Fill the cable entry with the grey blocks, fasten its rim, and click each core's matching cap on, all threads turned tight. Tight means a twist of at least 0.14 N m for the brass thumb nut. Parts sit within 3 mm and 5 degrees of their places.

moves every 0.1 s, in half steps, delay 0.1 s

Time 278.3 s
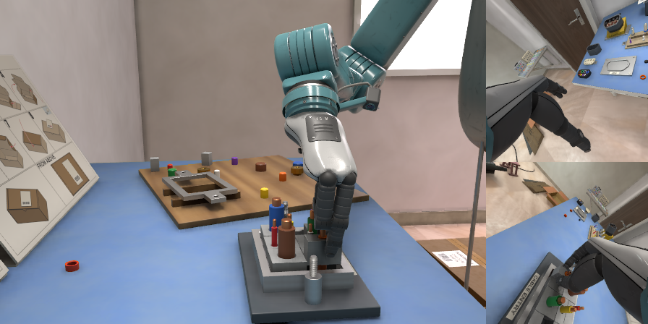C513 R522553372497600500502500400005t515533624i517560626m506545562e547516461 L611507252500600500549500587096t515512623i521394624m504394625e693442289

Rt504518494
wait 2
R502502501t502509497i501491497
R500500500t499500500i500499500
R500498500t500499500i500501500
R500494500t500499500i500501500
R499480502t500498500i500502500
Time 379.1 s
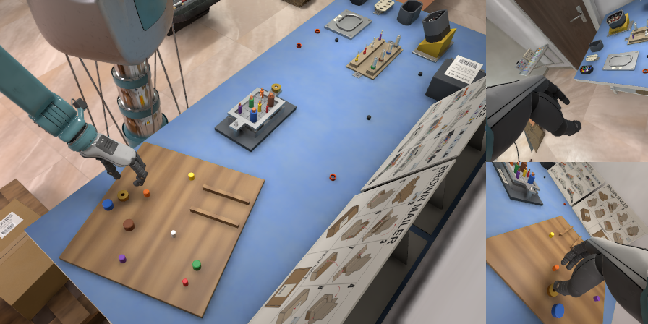C551 R430695391501600500598499478036t515522624i524572625m506572625e385579391 L525652625500600500405500469026t515482624i515425625m507457574e438593654

R494520496
hold
R502500500500500500500
R502500500
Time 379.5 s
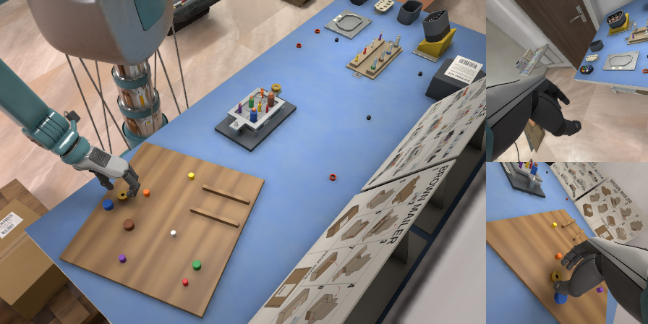C551 R427700389500600500598500479036t515522624i524572625m506572625e385583390 L525652625500600500405500469026t515482624i515425625m507457574e438593654

hold
hold
hold
R500514498
R500528498
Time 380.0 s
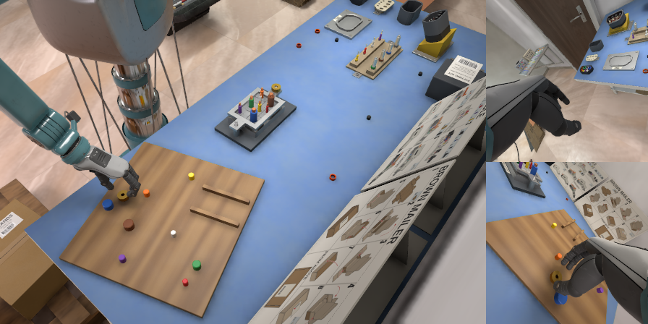C551 R427700389500600500598500479036t515522624i524572625m506572625e385583390 L525652625500600500405500469026t515482624i515425625m507457574e438593654

R500534500
R500530498
R500518500
hold
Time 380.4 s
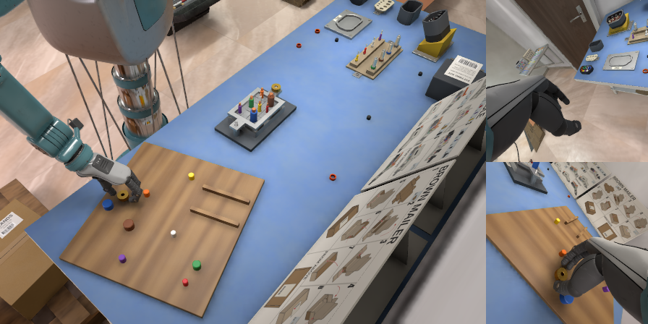C551 R427706389500600500598500479036t515522624i524572625m506572625e387589388 L525652625500600500405500469026t515482624i515425625m507457574e438593654

R498502500
hold
R500500500t500502500i500497500m500497500
Rt500504500i500495500m500495500
Rt500504500m500495500
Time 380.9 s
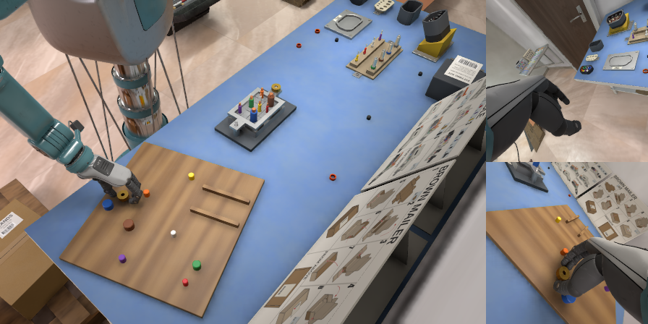C551 R427707389500600500598500479034t515522624i524571625m506571625e387590388 L525652625500600500405500469026t515482624i515425625m507457574e438593654

Rt500504500i500495500m500495500
Rt500503500i500495500m500495500
Rt500503500i500495500m500495500
Rt500503500i500495500m500495500
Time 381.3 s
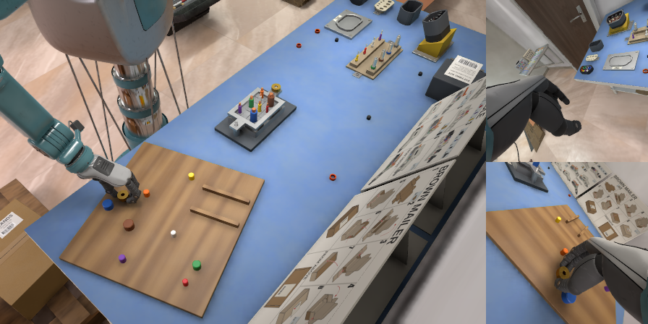C551 R427707389500600500598500479023t516527624i524565625m506565625e387590388 L525652625500600500405500469026t515482624i515425625m507457574e438593654

Rt500499500i500499500m500495500
Rt500503499i500498499m500499499
Rt500508498i499497499m500498498
Rt501513497i499495498m500497498
Rt501509498i499496499m500497499
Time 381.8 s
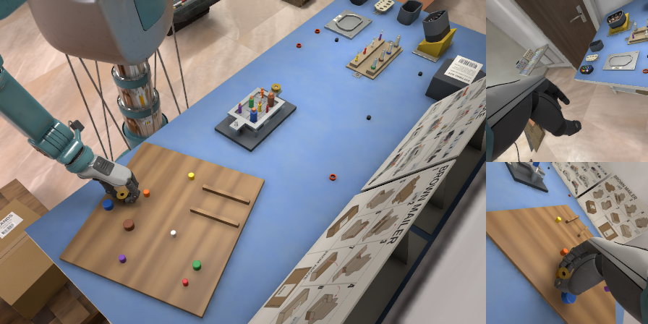C551 R427707389500600500598500479021t515527624i524563625m507562625e387590388 L525652625500600500405500469026t515482624i515425625m507457574e438593654

Ri499495499m500496499
hold
Rt501509498
hold
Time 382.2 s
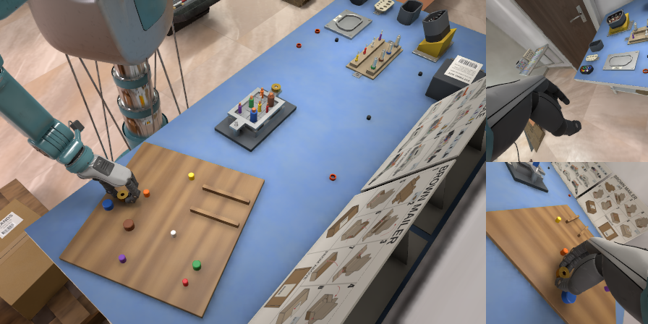C551 R427707389500600500598500479020t515528624i524563625m507562625e387590388 L525652625500600500405500469026t515482624i515425625m507457574e438593654

hold
R500496500t501510498m499495498
R500486500i499494498
R500464500
R506444504
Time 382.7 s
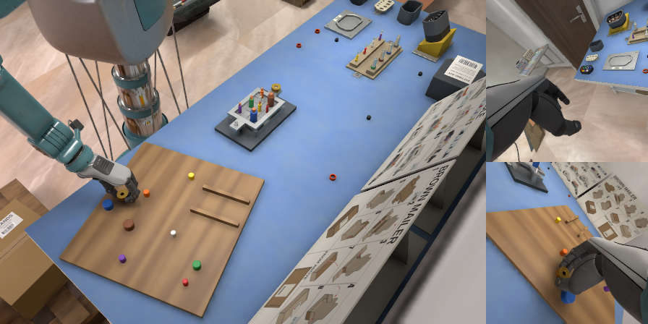C551 R427707389500600500598500479019t515528624i524563626m506562625e386589388 L525652625500600500405500469026t515482624i515425625m507457574e438593654

R533432524500504500500t501511497
R567434548500506500500t501512497i499494498
R588452567500508500500
R600474576500510500500
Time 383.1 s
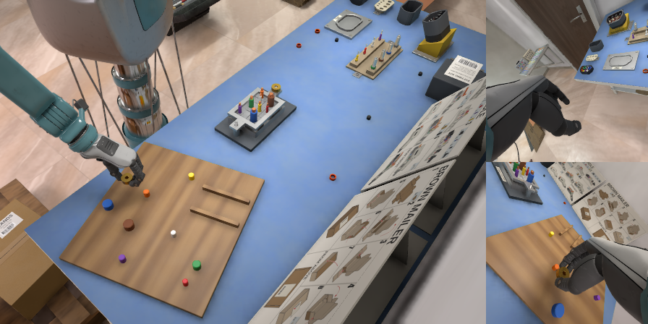C551 R434693394500600500597500477019t515528624i524562625m506562625e386578391 L525652625500600500405500469026t515482624i515425625m507457574e438593654

R605486580500512500500
R607486582500514500500
R605486582500514498500
R603486578500514498500
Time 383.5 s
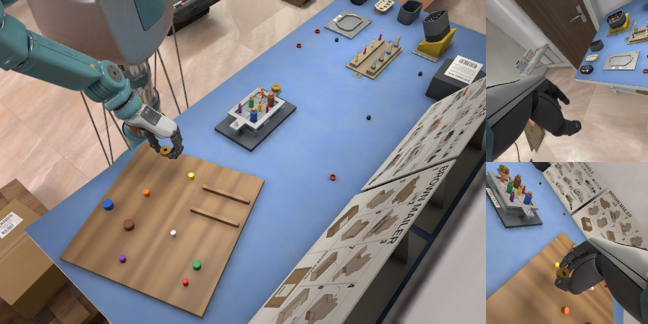C551 R456688411500600500595500468019t515528624i524562625m506562625e394588387 L525652625500600500405500469026t515482624i515425625m507457574e438593654

R602484576500512500500e517700525
R603486578500512500500e557692547
R603488580500510500500
R601490578500508500500
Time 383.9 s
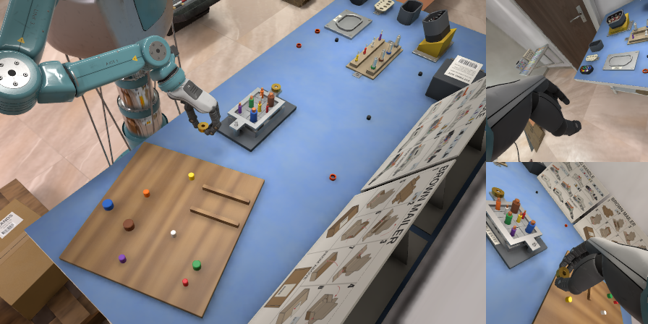C551 R478685428500600500591500459019t515528624i524562625m506562625e399627392 L525652625500600500405500469026t515482624i515425625m507457574e438594654

R576504562500506500500
R544524538
R519526517500502498500
hold
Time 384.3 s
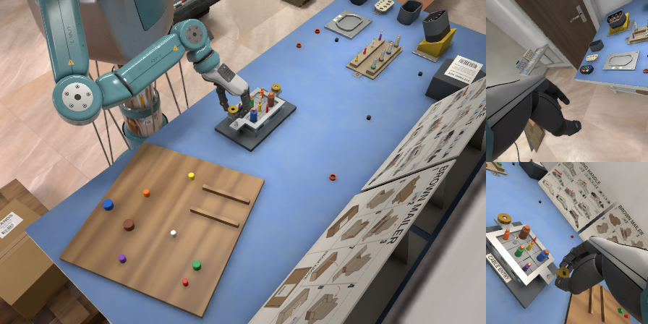C551 R494687441499600500589501455019t515528624i524562625m506562625e416646405 L525652625500600500405500469026t515482624i515425625m507457574e438593654

R500502500
hold
hold
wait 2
R502500500502500502500
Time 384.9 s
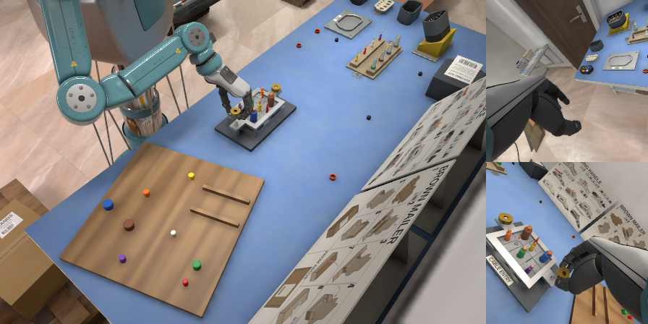C551 R495688441500600500589500455019t515528624i524562625m506562625e416647406 L525652625500600500405500469026t515482624i515425625m507457574e438593654

R504504498t500512497
R502512500
R500520500
R500524500
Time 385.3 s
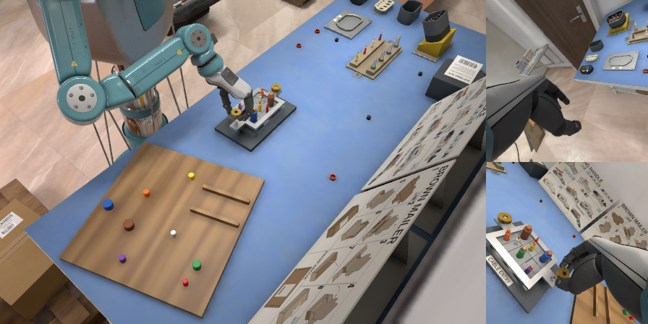C551 R495689441499600501589501455019t515528624i524562625m506562625e416647406 L525652625500600500405500469026t515482624i515425625m507457574e438593654

R500526500
R500526500
R498522502
R500512500
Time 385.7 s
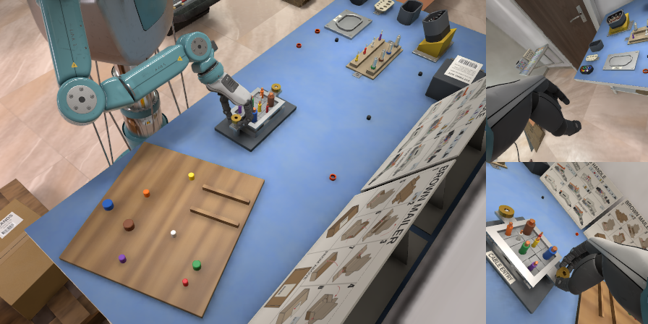C551 R495695441499600501589501455019t515528624i524562625m506562625e415649407 L525652625500600500405500469026t515482624i515425625m507457574e438593654

R500504500500504500500
R500502500500524500500
R500502500500546500500
R500500500500558500500e531534544
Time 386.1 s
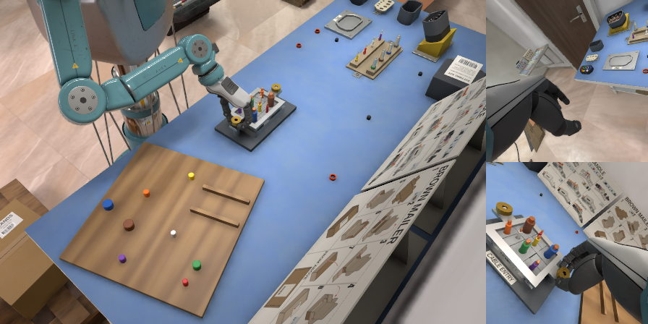C551 R495696441499600501586501448019t515528624i524562625m506562625e416651409 L525652625500600500405500469026t515482624i515425625m507457574e438593654

R500500500500556502500
R500502500500534502500
R500502500500512500500
hold
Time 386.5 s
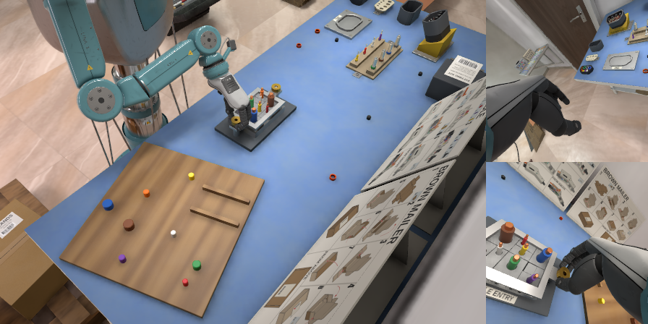C551 R495696441499600502563502422019t514529624i524562625m506562625e421657417 L525652625500600500405500469026t515482624i515425625m507457574e438594654

hold
hold
R500500498498500500500t501506499i500497499m500497499
R502498496t501500500i500500501m500499500
R504498494t500499500i500501500m500501500
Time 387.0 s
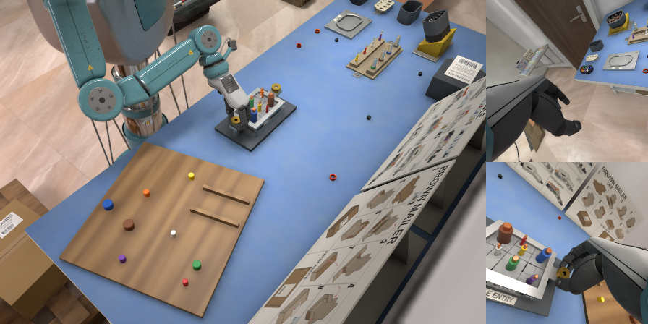C551 R495696441499600501562501421019t514528624i524562625m506562625e421657417 L525652625500600500405500469026t515482624i515425625m507457574e438594654

R504498494498500498500t500499500i500502500m500502500
Rt500499500i500503500m500503500
Rt500500499i500504500m500504500
Rt500494499i500509500m500510500
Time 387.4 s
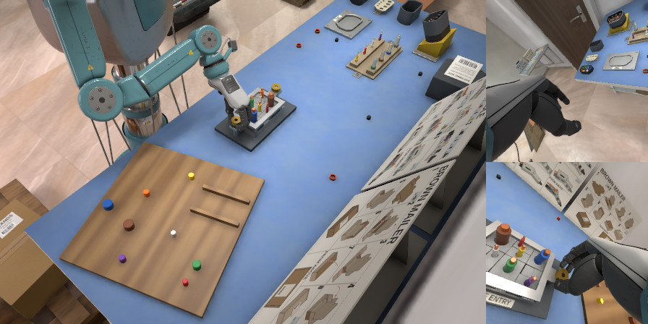C551 R496696440500600500562500421026t515523625i524565625m506564625e421657417 L525652625500600500405500469026t515482624i515425625m507457574e438594654

Rt500490499i500512500m500512500
Rt500489500
Rt501496500
Rt501501500m501502500
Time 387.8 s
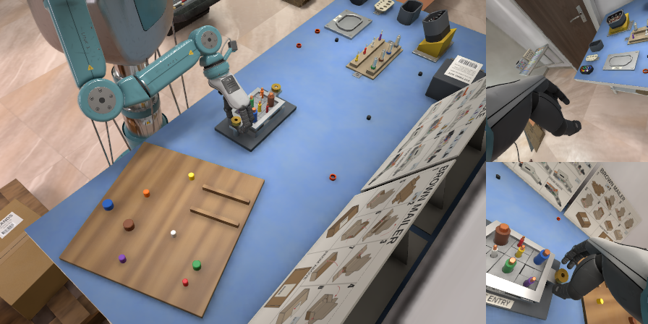C551 R496696440500600500562500421047t514514624i524576626m506576625e421657417 L525652625500600500405500469026t515482624i515425625m507457574e438594654

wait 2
R502500498
R506502498502502502500
R518502497
R530500496500500500500
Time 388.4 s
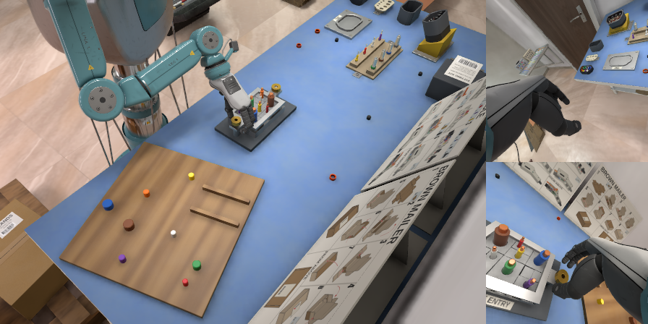C551 R497696440499600501561501421046t515516624i524577626m507577625e421657417 L525652625500600500405500469026t515482624i515425625m507457574e438594654

R532498490
R525500483
R517500477t499503500
R507500474
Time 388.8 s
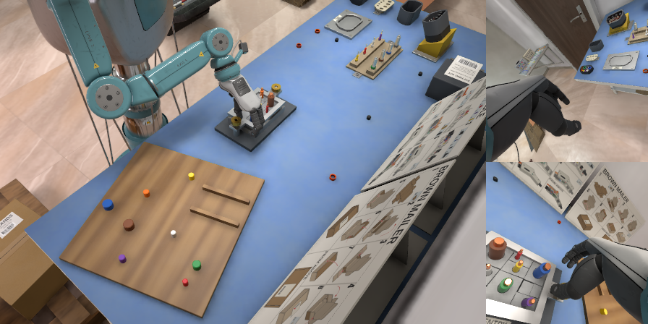C551 R503696438500600501562501421049t517514624i524577626m507577625e425656418 L525652625500600500405500469026t515482624i515425625m507457574e438594654

R496502472t496504500
R486502473t494504500
R475504477t491502500
R469504490t491498500
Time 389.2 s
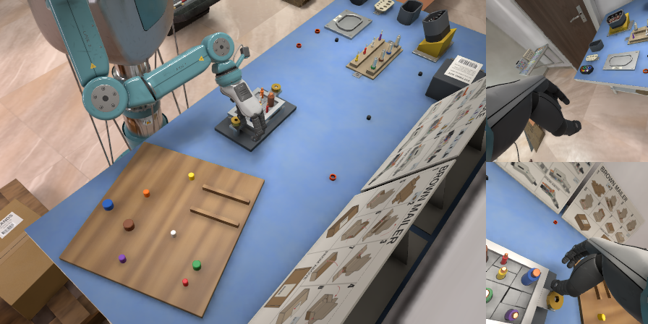C551 R503696432500600500561500421041t519521624i524577626m507577625e424655416 L525652625500600500405500469026t515482624i515425625m507457574e438594654

R470504504t493495501
R473504514t497493501
R481502521t500492501
R489502525t502493500
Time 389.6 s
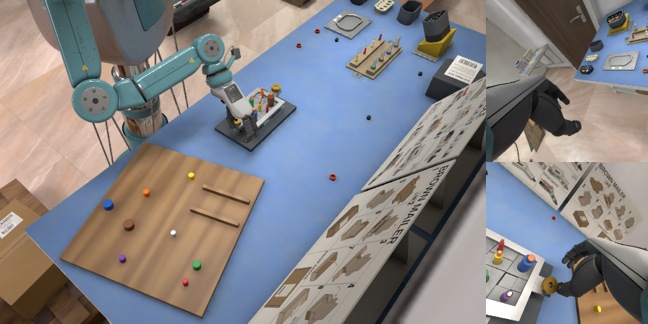C551 R497696433500600500561500421043t510520624i524577626m507577625e419655414 L525652625500600500405500469026t515482624i515425625m507457574e438594654

R501500526t503494500e511504509
R509500526t505496500
R519500519t505498500
R525500509t506501500
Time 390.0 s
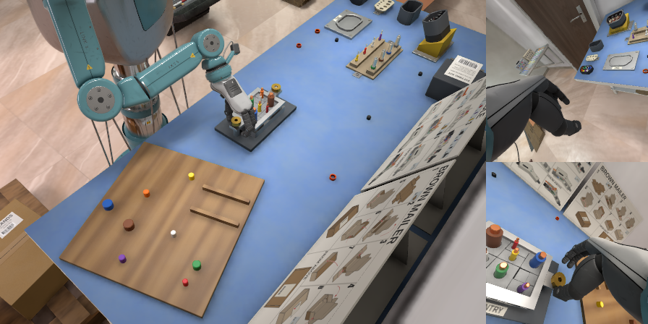C551 R498696438500600500562501421050t512512624i524577626m507577625e421656416 L525652625500600500405500469026t515482624i515425625m507457574e438593654

R524500499t505503500
R521500489t503505500
R517500481t501506500
R509500475t499507500
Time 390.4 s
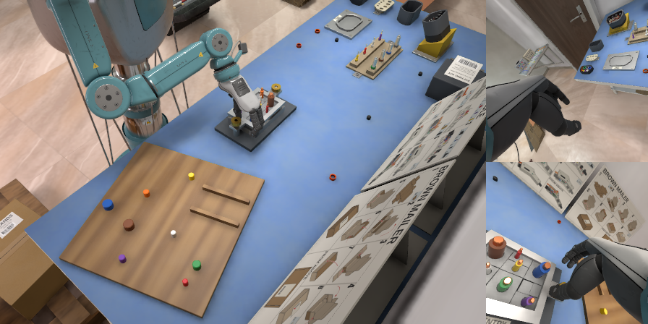C551 R503696438500600501562501421051t518511624i524577626m507577625e425656418 L525652625500600500405500469026t515482624i515425625m507457574e438594654

R498502472t498507500
R488502473t495506500
R477502479t493503500
R471502490t492499500
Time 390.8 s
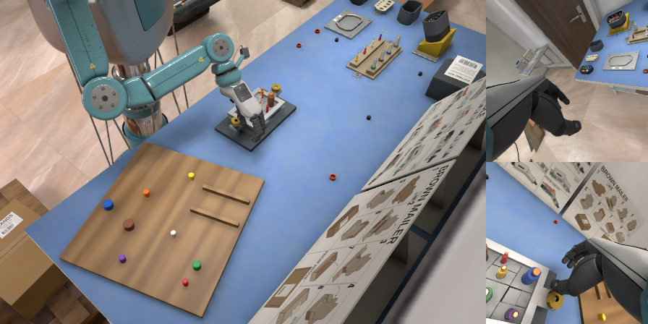C551 R503696433500600500561500421041t520521624i524577626m507577625e424655416 L525652625500600500405500469026t515482624i515425625m507457574e438594654

R470504502t493495500
R471504514t495492500
R479504521t498490500
R489502527t500490501
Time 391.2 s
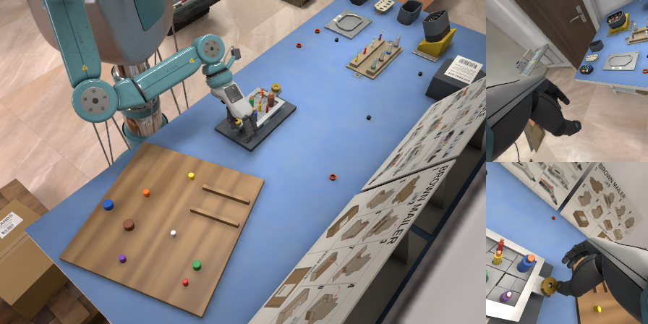C551 R497696433500600500561500421040t511522624i524577626m507577625e419654414 L525652625500600500405500469026t515482624i515425625m507457574e438594654

R500502528t503492501
R509500526t505495501
R517500517t506498500
R523500511t505501500e525500509
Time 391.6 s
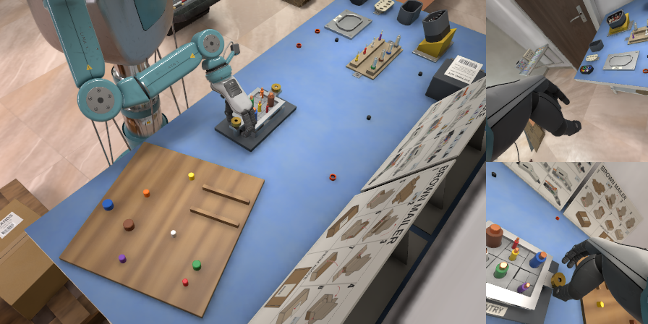C551 R498696438500600500562501421051t512512624i524577626m507577625e421656417 L525652625500600500405500469026t515482624i515425625m507457574e438594654

R526502499t504503500
R523502489t503504500
R517500481t502506500
R509500475t500507500
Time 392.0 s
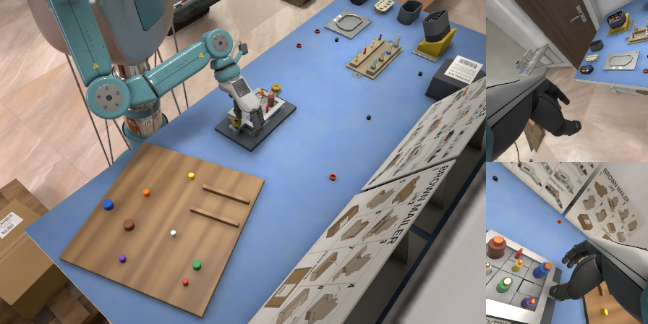C551 R503697438500600500562501421052t518511625i524577626m507577625e425656418 L525652625500600500405500469026t515482624i515425625m507457574e438594654

R496500472t498507500
R486502473t495506500
R477502479t493503500
R471502490t492499500
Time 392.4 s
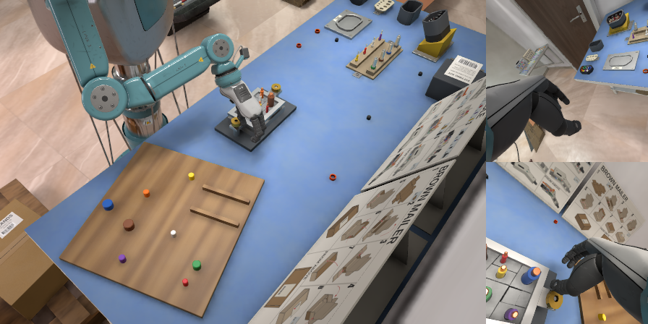C551 R503696432500600500561500421041t520522624i524577626m507577625e424655416 L525652625500600500405500469026t515482624i515425625m507457574e438594654

R470504502t493495500
R473504514t495492500
R479504521t498490500
R487502527t500490500
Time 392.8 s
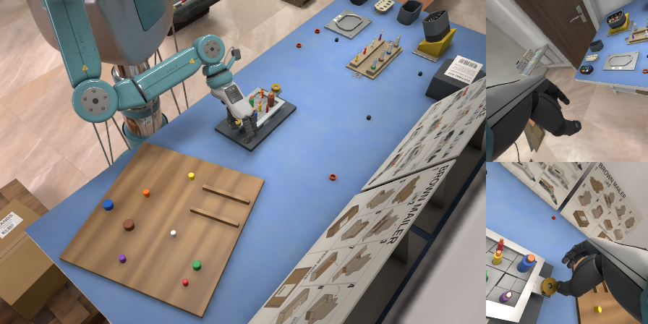C551 R497697433500600500561500421040t511522624i524577626m507577625e420654414 L525652625500600500405500469026t515482624i515425625m507457574e438594654

R500502528t503492500
R508500528t505495501
R507500526t505498501
R501500522t505500501
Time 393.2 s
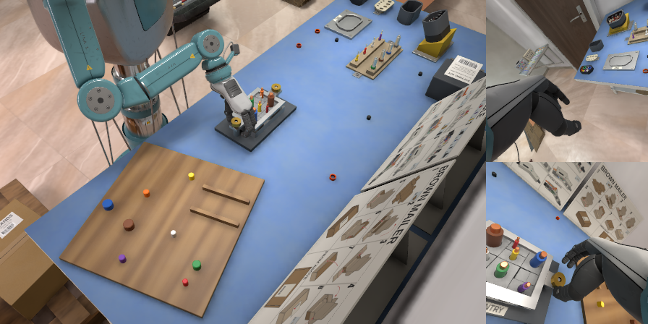C551 R497697438500600500562501421050t512512624i524577626m507577625e421656417 L525652625500600500405500469026t515482624i515425625m507457574e438594654

R493500512t502503500
R488500503t501504500
hold
R496502498
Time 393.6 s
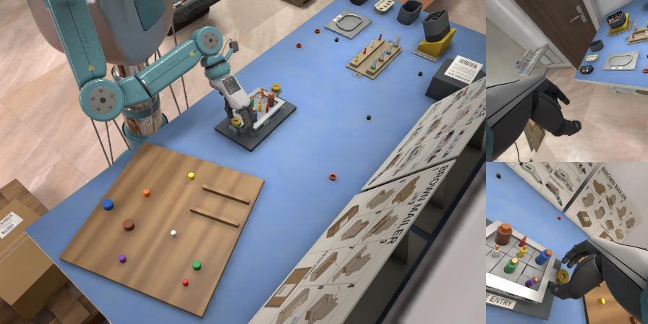C551 R496697441500600500562500421048t516515624i524577626m507577625e421657418 L525652625500600500405500469026t515482624i515425625m507457574e438594654

hold
hold
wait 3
R534500494e526494503
R561500485
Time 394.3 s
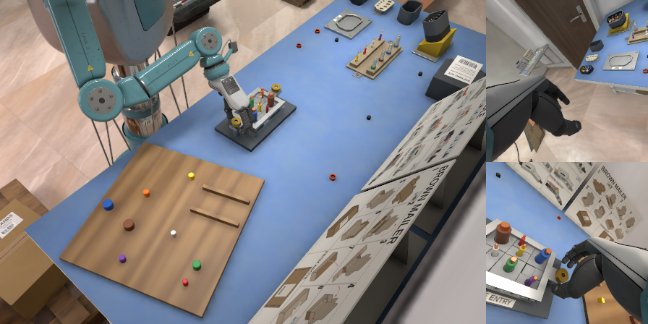C551 R496697440500600500562501421047t516516624i524577626m507577625e421657418 L525652625500600500405500469026t515482624i515425625m507457574e438594654

R547500475
R516500467498500498500t499503500
R492500468
R480500473
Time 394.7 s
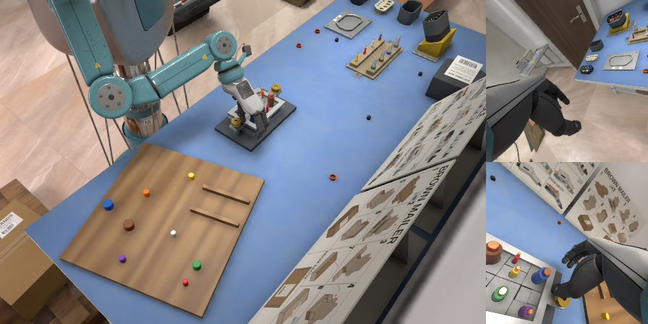C551 R505697436500600500561500421047t517515625i524577626m507577625e426656418 L525652625500600500405500469026t515482624i515425625m507457574e438594654

R473502481t495499500
R469504492t494496500
R468504504t493493500
R469506514t492490500
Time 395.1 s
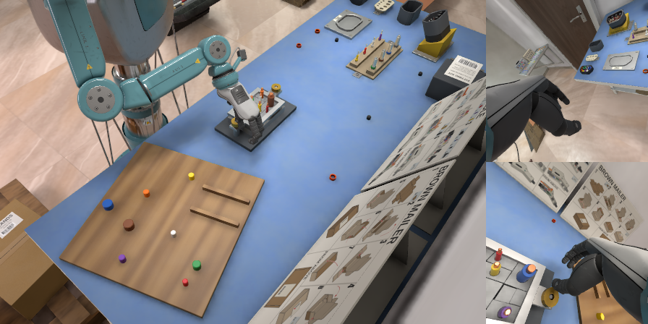C551 R501696431501600500561499421038t519524624i524577626m507577625e421654414 L525652625500600500405500469026t515482624i515425625m507457574e438594654

R479504523t496488500
R488504531t498487501
R498502532t501489501
R508500530t504492501
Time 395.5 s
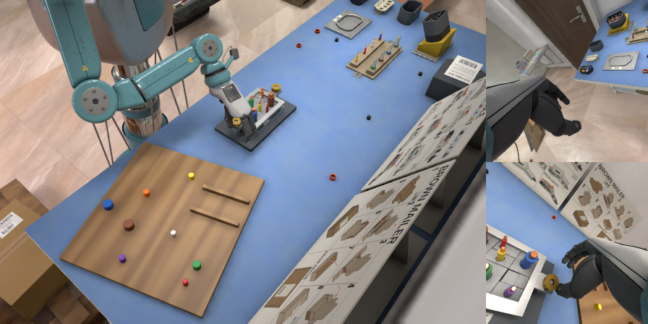C551 R496697434500600499561499421045t509517624i524577626m507577625e419655415 L525652625500600500405500469026t515482624i515425625m507457574e438594654

R507500526t505496500
R501502522t504502500
R495500512t502505500
R490500503t501506500
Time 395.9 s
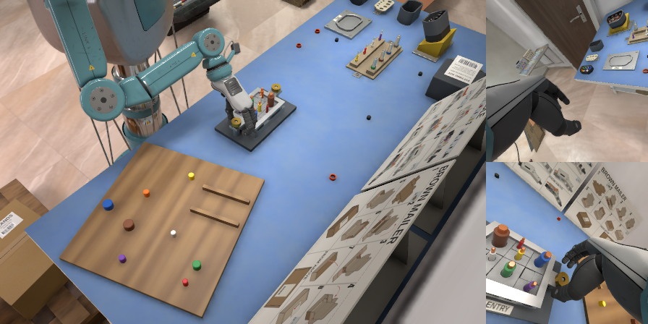C551 R497697440500600500562500421052t514510624i524577626m507577625e422657418 L525652625500600500405500469026t515482624i515425625m507457574e438594654

R490500499
R496500498e498494492
hold
hold
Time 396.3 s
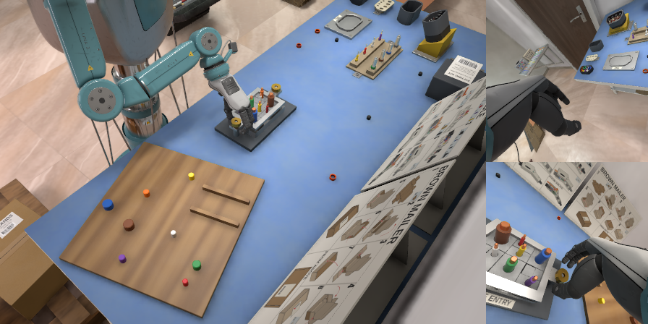C551 R496697440500600500562499421047t515515624i524577626m507577625e421657418 L525652625500600500405500469026t515482624i515425625m507457574e438594654

hold
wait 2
R496500504t500505500i500495500m500495500
R492500506502494502500
R494502504502464502500i500494500m500495500
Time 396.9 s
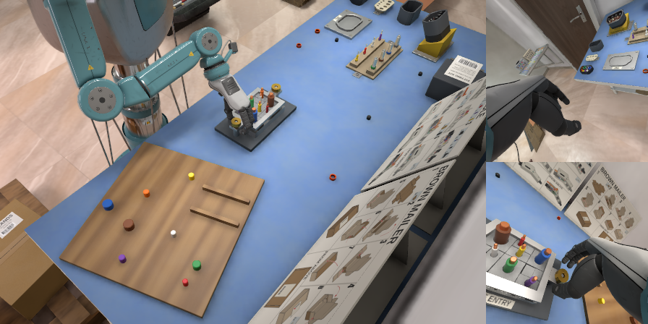C551 R496697440500600500561499421045t515516624i524576626m507576625e421657418 L525652625500600500405500469026t515482624i515425625m507457574e438593654

R498502502502432500500t500504500i500497500m500497500
R500500500500414498500t501507499i499496499m500496499
R500498500500410500500t500501500i500499500m500499500
R500500500502410500500t500504499i500498499m500498499e478428437
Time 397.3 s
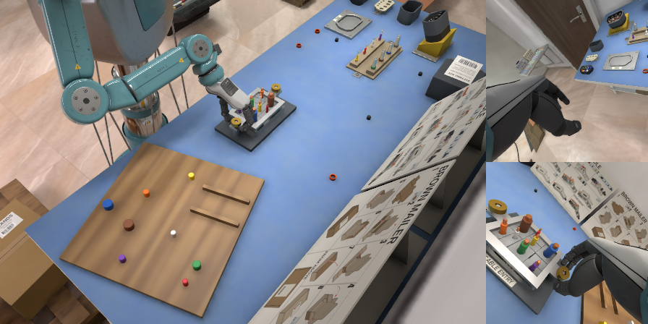C551 R495697441500600500588500453033t515522624i524570625m507571625e415650408 L525652625500600500405500469026t515482624i515425625m507457574e438593654

R500498502502412500500t500499500i500501500m500501500
R500500502502412500500
R500500500502418500500m500501501
R502498498502448498500
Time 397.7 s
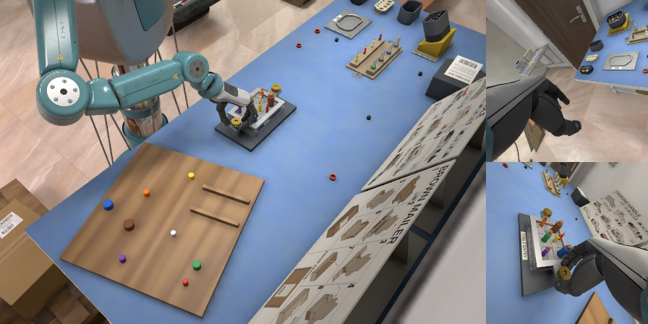C551 R495697442499600500599501517031t515524624i523570625m507570625e412636397 L525652625500600500405500469026t515482624i515425625m507457574e438594654

Ri501501501
hold
hold
hold
